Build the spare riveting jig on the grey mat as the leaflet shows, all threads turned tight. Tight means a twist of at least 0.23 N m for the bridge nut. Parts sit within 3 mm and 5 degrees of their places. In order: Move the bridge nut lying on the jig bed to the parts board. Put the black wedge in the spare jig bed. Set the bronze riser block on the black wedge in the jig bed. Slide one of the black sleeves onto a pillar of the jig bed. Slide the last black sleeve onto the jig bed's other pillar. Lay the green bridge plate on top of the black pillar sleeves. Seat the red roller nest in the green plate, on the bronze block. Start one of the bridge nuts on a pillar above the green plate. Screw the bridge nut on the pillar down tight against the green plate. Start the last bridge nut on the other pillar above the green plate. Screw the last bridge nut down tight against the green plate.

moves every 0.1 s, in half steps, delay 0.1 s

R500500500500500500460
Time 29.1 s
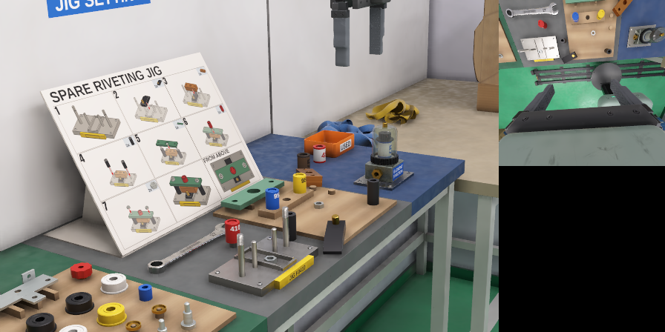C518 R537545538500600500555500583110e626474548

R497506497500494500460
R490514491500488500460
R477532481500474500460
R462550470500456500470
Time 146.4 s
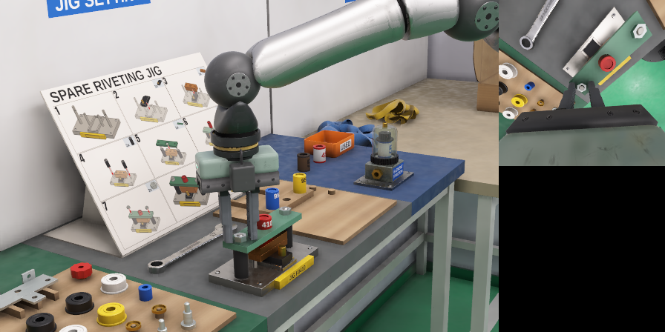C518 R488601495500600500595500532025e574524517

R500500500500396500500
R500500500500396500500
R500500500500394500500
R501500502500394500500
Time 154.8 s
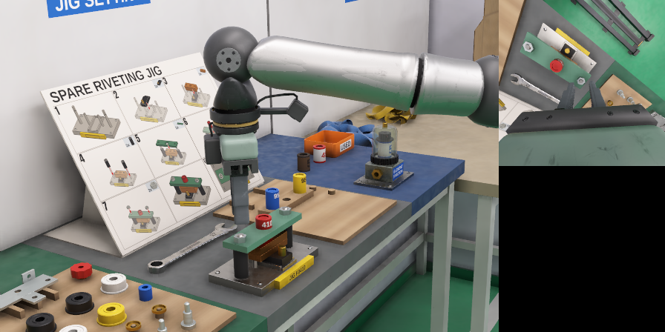C518 R489591495500600500517500401054e578548495

R524428506500464500500
R527428508500464500500
R527444508500468500500e525452492
R522462506500474500500e524454495
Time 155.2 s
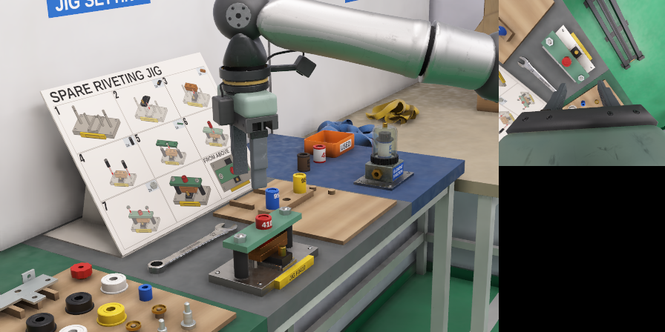C518 R494576496500600500543500410060e582538493

R512482504500484500500
hold
hold
hold
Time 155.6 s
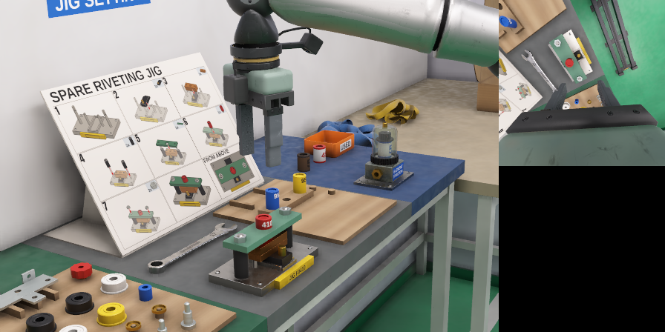C518 R496572497500600500552500415060e584535493

hold
hold
hold
hold
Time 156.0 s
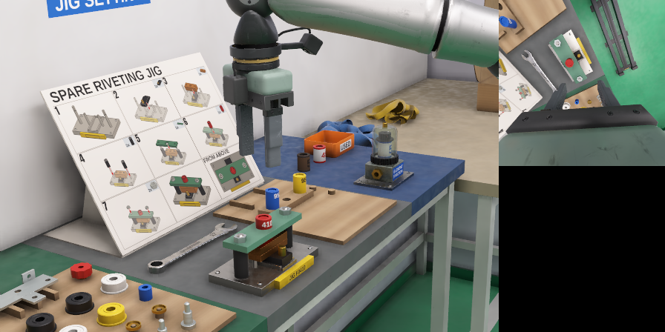C518 R496572497500600500552500415060e584535493

hold
hold
hold
hold
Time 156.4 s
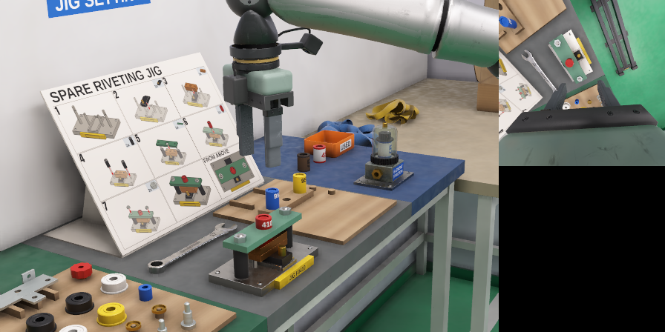C518 R496572497500600500552500415060e584535493

done
